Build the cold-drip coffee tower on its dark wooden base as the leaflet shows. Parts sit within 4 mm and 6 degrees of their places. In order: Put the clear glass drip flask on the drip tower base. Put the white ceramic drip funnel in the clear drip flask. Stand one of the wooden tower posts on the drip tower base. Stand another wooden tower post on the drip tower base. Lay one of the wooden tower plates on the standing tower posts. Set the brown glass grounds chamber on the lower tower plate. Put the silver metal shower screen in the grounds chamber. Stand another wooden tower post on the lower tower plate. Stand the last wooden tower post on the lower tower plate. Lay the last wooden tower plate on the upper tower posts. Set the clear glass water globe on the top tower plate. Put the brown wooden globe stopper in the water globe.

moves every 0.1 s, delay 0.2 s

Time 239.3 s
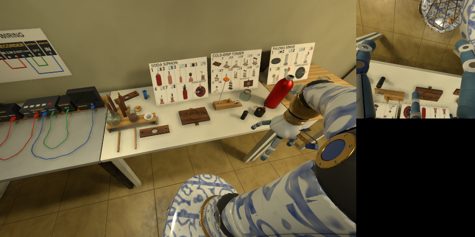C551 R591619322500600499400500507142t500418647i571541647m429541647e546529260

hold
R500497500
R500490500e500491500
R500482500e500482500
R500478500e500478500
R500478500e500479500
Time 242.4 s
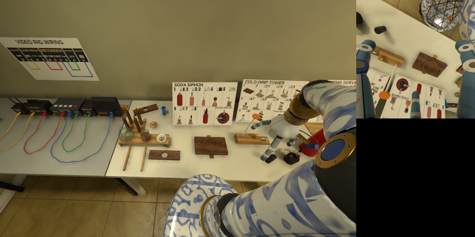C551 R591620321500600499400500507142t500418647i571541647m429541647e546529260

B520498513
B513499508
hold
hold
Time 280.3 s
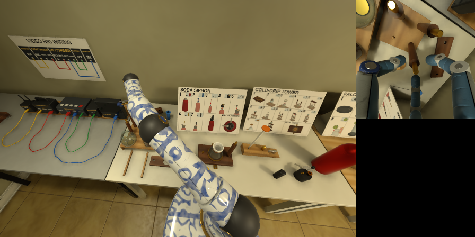C551 R439656389494599508513492599041t500471646i525514646m475515646e480586312

R500509500
hold
hold
R501499500
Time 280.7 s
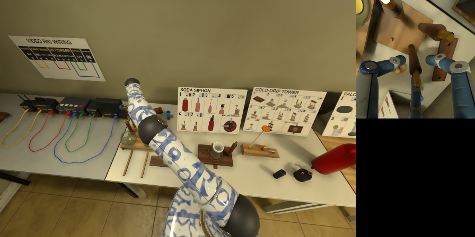C551 R439661389493599509513492599041t500471646i525514646m475515646e479588312

Rt500502500i498499500m502499500
Rt500508500i494496500m506496500
Rt500511500i491495500m510494500
Rt500511500i490495500m510494500
Rt500502499i496498499m504498499
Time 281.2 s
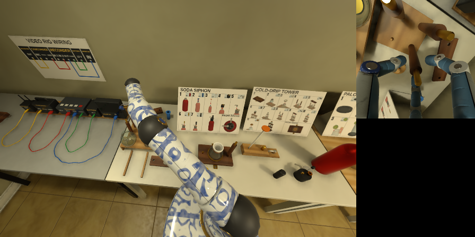C551 R439661389493599509513492599037t500474646i523513646m477514646e479587312

Rt500510496i487493494m513493494
Rt500516492i480488488m520488487
Rt500519490i477487485m523487484
Rm522487485
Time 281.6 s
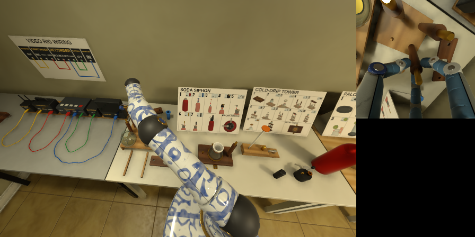C551 R439661389493599509513492599018t500483645i515509645m485509646e479587312

Rt500513493i483490490m517490489
hold
hold
R500490500m517489489
R500480500
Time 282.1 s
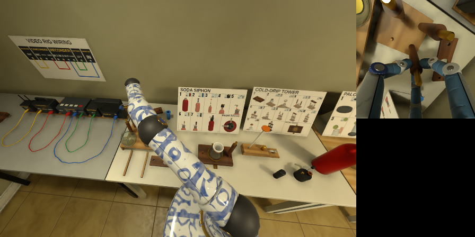C551 R439661389494599509513492599016t500484645i514508645m486508645e479587312

R502474499
R507473497500499500500e501487494
R522479489
R537487481500498500500
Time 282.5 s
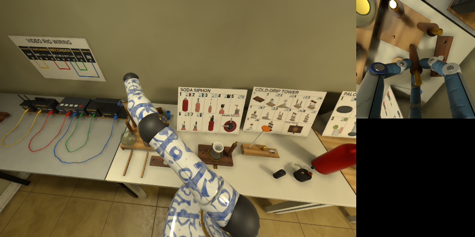C551 R439652389493599509512492599016t500484645i514508645m486508645e480584311

R546492476499497499500t500515493i482490489m518489489
R549496476499497499500t500517491i479488486m521487486
R550498475499497499500t500519490i477487484m523486484
R550498475500497499500t500520489i475486483m525485483e515469479
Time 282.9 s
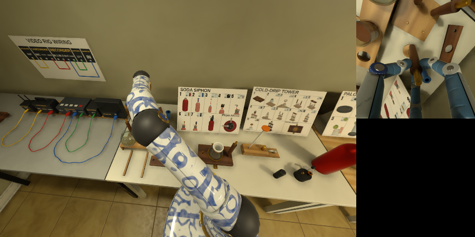C551 R456647381492599508509492599016t500484645i514508645m486508645e482568301

R549498475500497499500i476486483e516473481
R549498475499498499500m525485482
R549498476499498498500
R550498476499497498500
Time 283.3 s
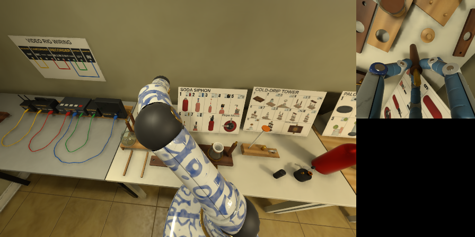C551 R478646371492599509505492600015t500484645i514508645m486508645e490554291

R549498476499497499500
R549498476499497499500e525481488
R550497476500497499500e525483488
R550498476500497499500
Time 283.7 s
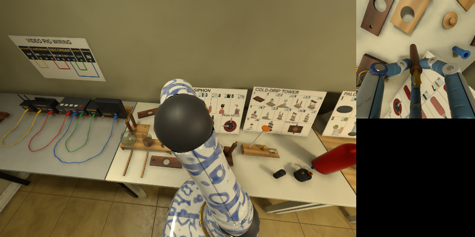C551 R499645361492599508501492600015t500484645i514508645m486508645e502543286

R550498475499498499500
R549498476499498499500
R548499477499497499500
R545502479499497499500
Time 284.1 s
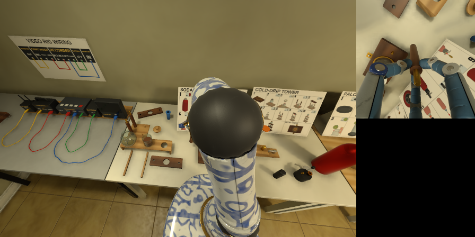C551 R521645350491599508497492600015t500484645i514508645m486508645e515535280

R531510486i476487484m524485483
R515516493
R505511498
R502503500500500499500
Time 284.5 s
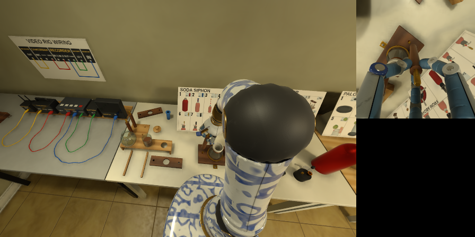C550 R537647343491599507493492599015t500484645i513508645m486508645e526532278

R501500500t500518490i479488487m521486486
Rt500514493i484491491m516489490
hold
hold
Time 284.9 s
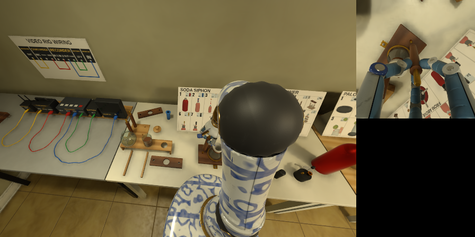C551 R538649342492599507493492599015t500484645i514508645m486508645e525533280

R495502496499500498500
R490506493498500497500e489502499
R492508495e489503502
R497509498
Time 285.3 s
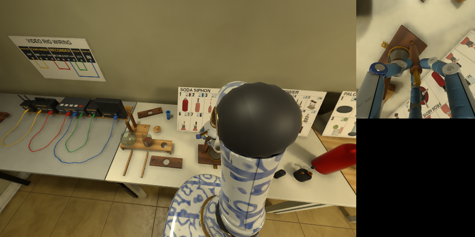C551 R536650341494600506493493600016t500484645i514508645m486508645e524533280

R500509500
R500509500
R500510500
R500511500
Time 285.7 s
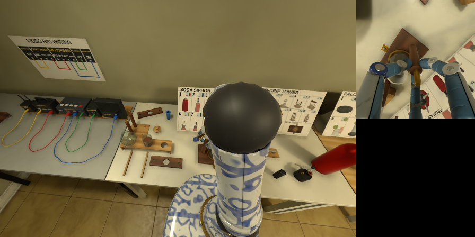C551 R535654340495600505493494600016t500484645i514508645m486508645e520534282

R501507500
hold
Rt500515492m518489489
hold
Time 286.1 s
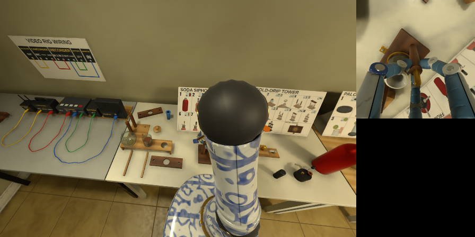C551 R535658340495600505493494600016t500484645i514508645m486508645e519536285

Rt500512494i487493493m513491492
Rt500504498i495497498m505497498
Rt500499500i501500500m499500500
Rt500499500i501500500m499500500
Rt500498500i501501500m499501500
Rt500498500i502501500m498501500
Rt500494500i505503500m495503500
Rt500493500i507504500m494504500
Rt500494501i506503501
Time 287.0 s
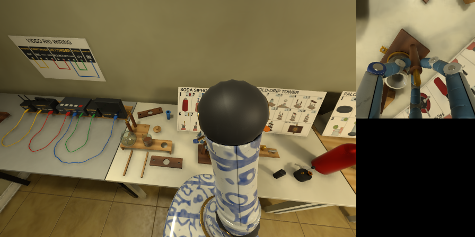C551 R535658340495600505493494600021t500481646i516509645m484509646e519535285

Rm497502501
R500498500t500498501m498501501
R500489500t500499500
R500479500
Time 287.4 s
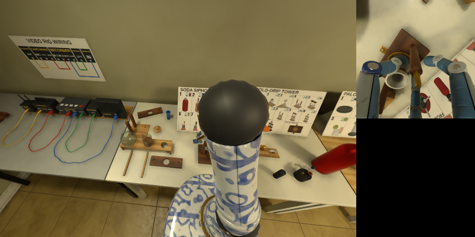C551 R535658340495600505493494600035t500474646i522513646m478513646e519535285

R500473500
R499469500
R495466499e525491473
R489467497499501500500
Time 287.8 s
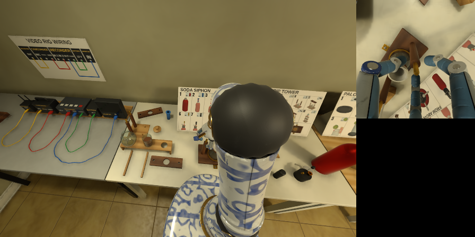C551 R535650340495600506493494600037t500473646i523513646m477513647e523532278

R475487494498502499500
R463510492498503499500
R457523491498503499500
R459528491499503499500
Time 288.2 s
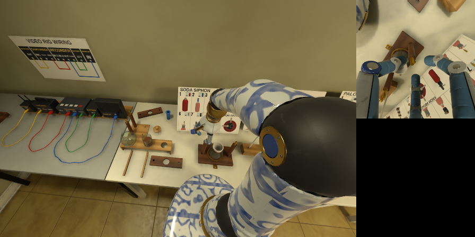C550 R529639339495600505494495600037t500473646i523513646m477513647e533529269

R461531491499503499500
R461531491499502500500
R460531491499502500500
R460531491499503500500e463518507
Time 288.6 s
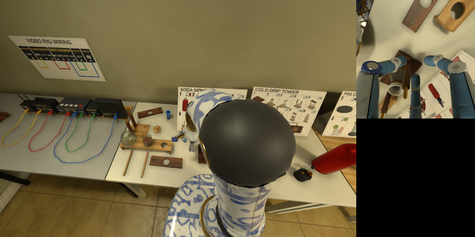C551 R511650335498600503499497600037t500473646i523513646m477513647e515533272

R460531492500503501500e464519505
R461531492499502501500
R464531492499502500500
R468531493499502500500
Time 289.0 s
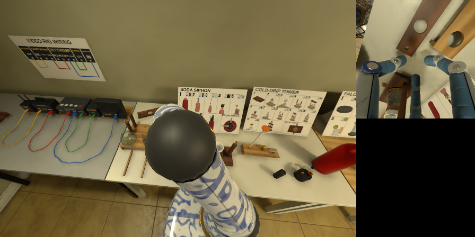C551 R494664330500600501503499600037t500473646i523513646m477513647e499541275

R479527495
R491521498
R498511500
R500503500
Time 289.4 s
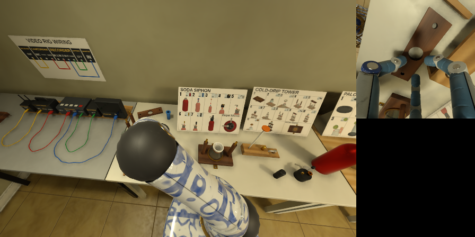C551 R482678327501600500506500600037t500473646i523513646m477513647e487551277

hold
R500500500
hold
hold
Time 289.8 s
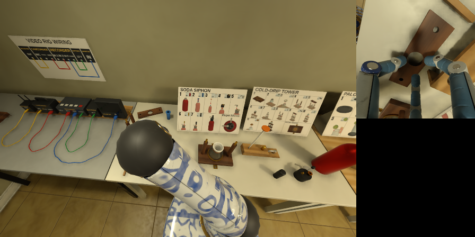C551 R481681327500600500506500600037t500473646i523513646m477513647e485552279

Rt500505500i496498500m505497500
hold
Rt500505500i496498500
Rt500505500i496498500m505497500
Rt500505500i496498500m505497500
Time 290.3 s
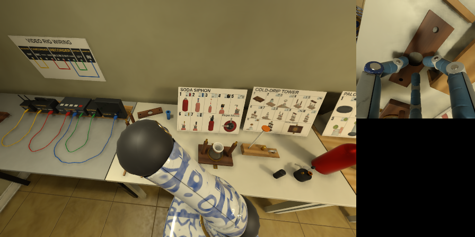C551 R481681327500600500506500600029t500477646i520512646m481511647e485552279

Rt500505500i496498500m505497500
Rt500505500i496498500m505497500
Rt500505500i496497500m505497500
Rt500505500i496497500m505497500
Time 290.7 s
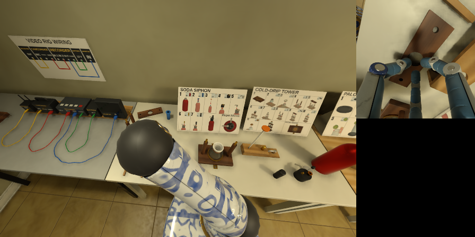C551 R481681327500600500506500600018t500483646i516509646m486508647e486552279

Rt500505500i496497500m505497499
Rt500505500i496498500m505497499
Rt500505500i496498500m505497500
Rt500505500i495498500
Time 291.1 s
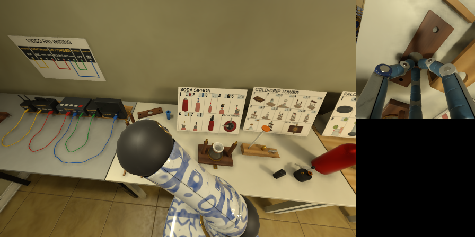C551 R481681327500600500506500600006t500490647i511506647m492505647e485552279

Rt500504500i495497500m503498500
R501504500i495497500
R502512501t500505497i495497497m507496496
R502516501t500506497i494497496m507495496
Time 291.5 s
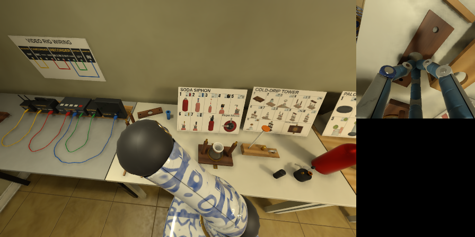C551 R481681327500600500506500600000t500493648i508505648m494504648e485552279

R501515500
R500512500i494497497m507495496
R500510500
R500507500
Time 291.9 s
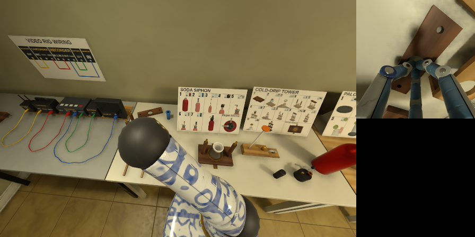C551 R481687327500600500506500600000t500493647i507504647m494504648e484555283

R500503500
Rm507496496
Ri495497497
hold
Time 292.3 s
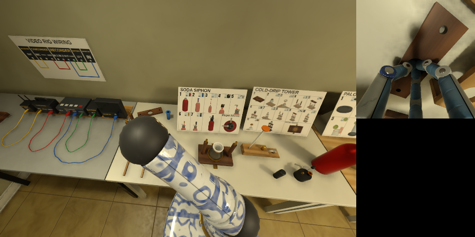C551 R481690327500600500506500600000t500493647i507504647m494504648e483557286

R500500496t500505497m506496496
R499500490e498498493
R499499487e498497490
R499497489t500511494i487492491m514492491
R499493493500501500500t500516491i481489487m520488486
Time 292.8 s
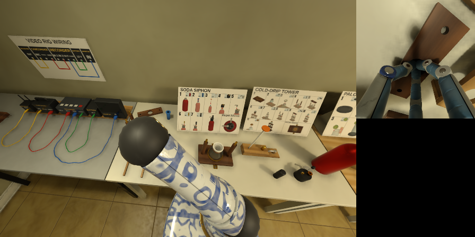C551 R481690325500600500506500600000t500494647i507504647m494504648e483556284

R500488497t500518489i479487484m523486483
R500489500t500520488i476486482m525484481
R500495501t500522486i474485479m527483477
Rt500524484i472484476m529482474
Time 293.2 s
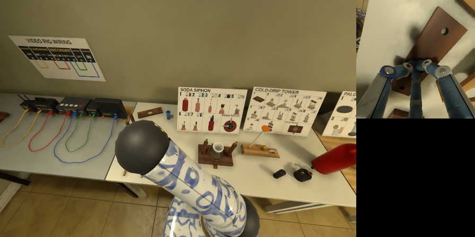C551 R481687322500600500507500600000t500495646i506504647m495504647e484554280

hold
Rt500518489i478487484m523486482
R501495500t500511492i484491487m517489486
R501487501t500486500i507504498m493504498
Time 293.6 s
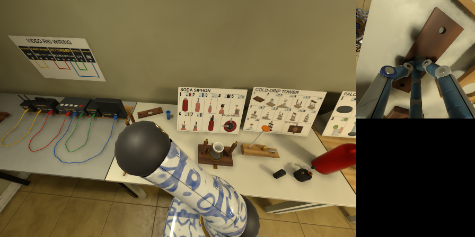C551 R481685322500600500507500600000t500495646i506504646m495504647e484553279

R500479504t500462502i531518502m470518502
R501475508500501500500t500451501i543526501m457525501
R501483509t500463500
R501500505t500481498i520512499m478512498
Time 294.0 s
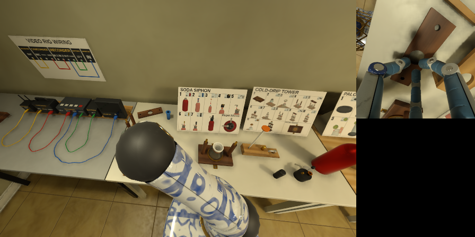C551 R481679324500600500507500600035t500471648i521512647m481512648e487550277

R500508502
R500505501t500498499
R501501500500501500500
Rt500501500
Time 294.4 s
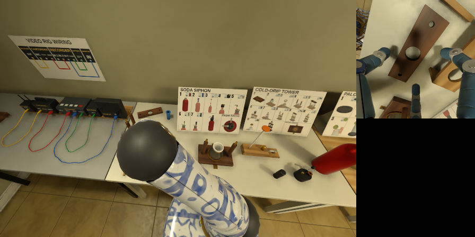C551 R481678325500600500507500600097t500443647i549529647m452529647e487550277

R500500500i500499499m500499499
R500505501
R500513502m501499500
R499519503
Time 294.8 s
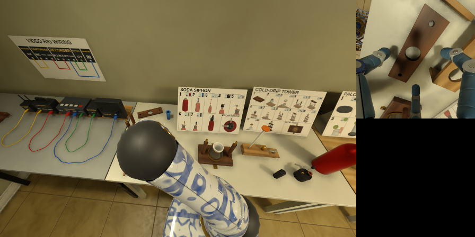C551 R481678326500600500508500600097t500444647i549528647m451529646e487550277

R499521504
R500520503e491514513
R500517501
R500511500
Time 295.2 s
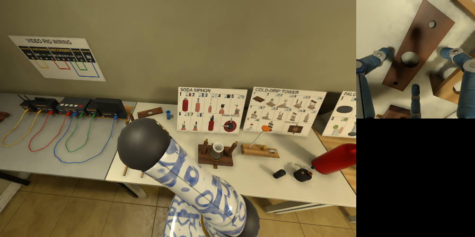C551 R481687327500600500508500600096t500444647i549528646m452528647e484555282

hold
Rm499501500
hold
hold
Rt500505500i494497500m505497500
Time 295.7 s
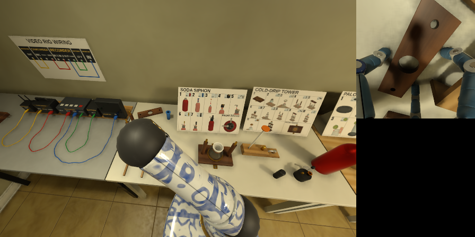C551 R481691327500600500508500600095t500444647i549528646m452527646e482558285

Rt500511500i490494500m510494500
Rt500511500i489494500m511494500
Rt500510500i489494500m511494500
Rt500501500i498499500m502499500
Rt500504500i496497500m504497500
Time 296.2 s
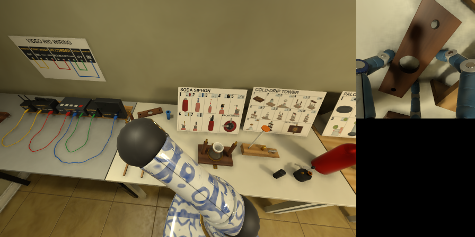C551 R481690327500600500508500600079t500451647i540523646m459523646e482558285

hold
Rt500506500i496496500m505497500
R499500500
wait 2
Rt500506499m502496500
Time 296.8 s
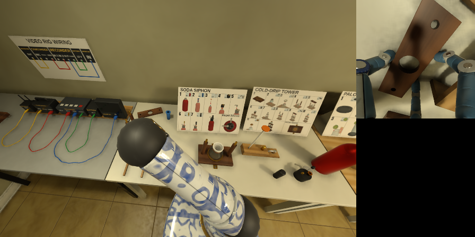C551 R481690327500600500508500600074t500452647i537522647m463522646e482558285

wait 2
R500490499
R500478499i498495499
R501466500
R501458500
R502452500
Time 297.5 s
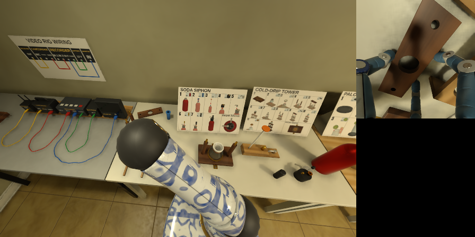C551 R481686327500600500508500600074t500452647i537522647m463522647e484555282

R504450502i499496499m501496499e521478474
R510452504
R516454507
R525458511
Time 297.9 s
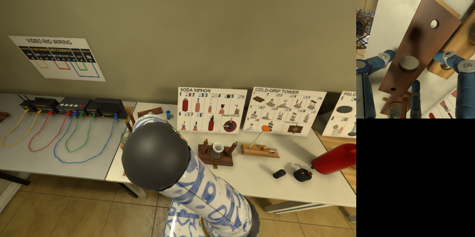C551 R482666327499600500508500600074t500452647i537522646m463522647e493544271

R532464513
R537472516
R541479518e519494505
R545484520e514497508
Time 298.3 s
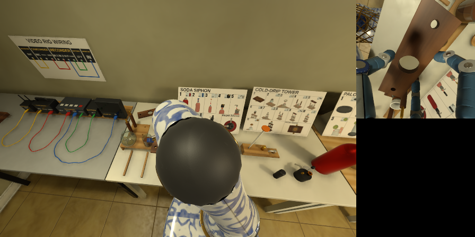C551 R492647332499600500508500600074t500452647i538522646m463522646e507536268

R547488520e511498511
R547491520500500499500
R547492520
R547491520
